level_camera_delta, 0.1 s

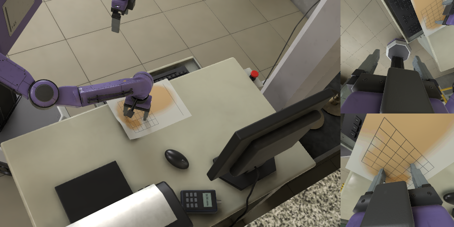R 101 1312 808, 0 100 0, 99 0 -16, 70. L 2 1048 1055, 0 100 0, -25 0 -97, 94. Camera 1325, 16 84 53, 98 -18 0

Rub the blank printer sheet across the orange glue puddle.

R478507520501500500501 L501501500500500500500
